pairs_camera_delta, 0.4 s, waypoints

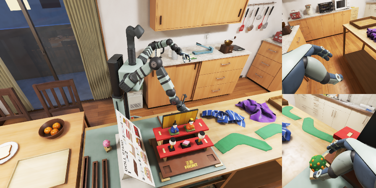R 389 170 1084, 53 47 71, 48 52 -71, 63, tips 13 1 105, 20 78 106, 6 75 106, -8 34 56. L 487 -346 1514, 27 96 0, -93 26 -27, 50, tips 13 -8 105, 20 -71 106, 6 -71 106, -8 -34 55. Base. Camera 942, -3 -79 -62

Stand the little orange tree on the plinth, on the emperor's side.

R: position x=+16 y=+24 z=+21 rotation rx=+0.5 ry=-0.1 rz=+0.5 grip=-6 thumb thumb_x=+0 thumb_y=+4 thumb_z=+0 index index_x=+0 index_y=-4 index_z=+0 middle middle_x=-1 middle_y=-5 middle_z=+0 ring ring_x=+0 ring_y=+0 ring_z=+0 | L: position x=+1 y=+1 z=-1 grip=+1 thumb thumb_x=+0 thumb_y=+0 thumb_z=+0 index index_x=+0 index_y=+0 index_z=+0 middle middle_x=+0 middle_y=+0 middle_z=+0 ring ring_x=+0 ring_y=+0 ring_z=+0 | base forward=+0 left=+0 turn_left=+0.0
